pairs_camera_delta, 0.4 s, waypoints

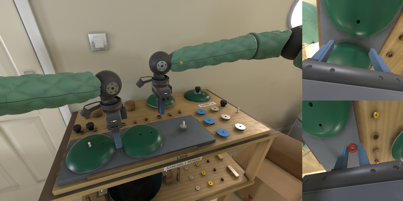R 43 42 624, 4 88 47, -27 -45 85, 24. L -128 134 531, 4 88 47, -28 -44 85, 90. Base. Camera 455, -4 -88 -47

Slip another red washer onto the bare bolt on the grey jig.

R: position x=+81 y=+18 z=-35 rotation rx=-0.4 ry=+0.1 rz=-0.2 grip=-5 | L: position x=+1 y=+2 z=+1 rotation rx=+0.1 ry=+0.0 rz=+0.0 | base forward=+0 left=+0 turn_left=+0.0
